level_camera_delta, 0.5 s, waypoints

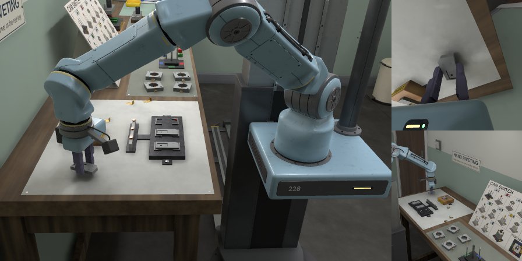R -226 480 698, 0 100 1, -33 1 -94, 27. Camera 510, 2 48 88, 100 -5 0

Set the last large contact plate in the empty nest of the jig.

R559475586500484500473
